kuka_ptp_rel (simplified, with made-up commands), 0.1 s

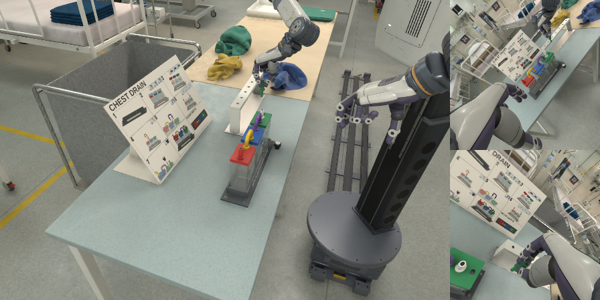R joints 84 36 -102 118 48 -104 126, 495 -167 227, 1 -4 -100, 73 -68 4, 4, tips 15 37 124, 24 53 125, 6 58 125, -9 40 59, -20 37 56. L joints -44 101 45 111 117 -55 -34, 472 326 358, 0 0 -100, -56 83 0, 81, tips 15 2 125, 24 -95 125, 6 -95 126, -10 -40 66, -21 -38 59. Torso joints 816. Camera 902 741 724, -22 -74 -63, -96 28 0

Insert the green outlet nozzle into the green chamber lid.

R: PTP_REL {A1 -0.35, A2 -2.94, A3 0.43, A4 -2.35, A5 0.12, A6 0.02, A7 -0.97}
R: GRIP(0.0)
L: GRIP(81.2)
